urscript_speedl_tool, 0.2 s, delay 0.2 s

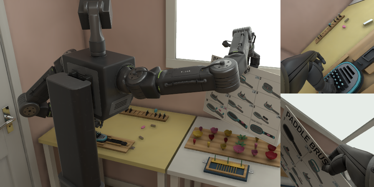R 456 475 1304, 1 100 0, 68 0 73, 0, tips 12 30 105, 16 42 105, 4 41 103, -11 38 102, -23 41 92. L -278 909 1561, 0 100 0, -40 0 -91, 28, tips 13 -11 91, 13 -68 91, 5 -37 63, -9 -34 56, -18 -33 50. Base. Camera 1758, -1 40 92, 100 4 0

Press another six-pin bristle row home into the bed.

speedl(in_tool([0.000, 0.000, 0.000, 0.00, 0.00, 0.00]), a=5) # right
rq_move(255) # right
set_thumb([0.000, 0.000, 0.000]) # right
set_index([0.000, 0.000, 0.000]) # right
set_middle([0.000, 0.000, 0.000]) # right
set_ring([0.000, 0.000, 0.000]) # right
set_little([0.000, 0.000, 0.000]) # right
speedl(in_tool([0.000, 0.000, 0.000, 0.00, 0.00, 0.00]), a=5) # left
rq_move(163) # left
set_thumb([0.000, 0.000, 0.000]) # left
set_index([0.000, 0.000, 0.000]) # left
set_middle([0.000, 0.000, 0.000]) # left
set_ring([0.000, 0.000, 0.000]) # left
set_little([0.000, 0.000, 0.000]) # left
set_base([0.000, 0.000, 0.00])
